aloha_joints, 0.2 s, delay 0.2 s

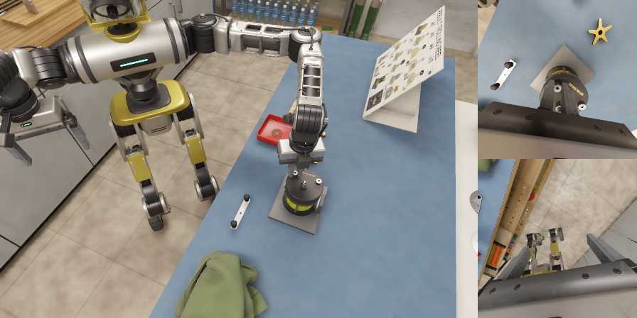R joints 138 53 -109 115 -56 97 -120, 344 -211 309, 0 0 -100, 0 -100 0, 110. L joints 92 57 -93 89 91 -89 -166, 483 328 122, 0 0 -100, 29 96 0, 13. Torso joints 377. Base. Camera 862 25 793, -57 21 -79, 36 93 -2
[1.602, 0.999, -1.618, 1.550, 1.591, -1.554, -2.889, 0.12, 2.405, 0.923, -1.896, 2.009, -0.982, 1.694, -2.101, 1.00, 0.377, 0.000, 0.000, 0.000]

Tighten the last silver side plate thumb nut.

[1.603, 0.999, -1.619, 1.550, 1.592, -1.553, -2.885, 0.26, 2.405, 0.923, -1.896, 2.009, -0.982, 1.694, -2.101, 1.00, 0.377, 0.000, 0.000, 0.000]
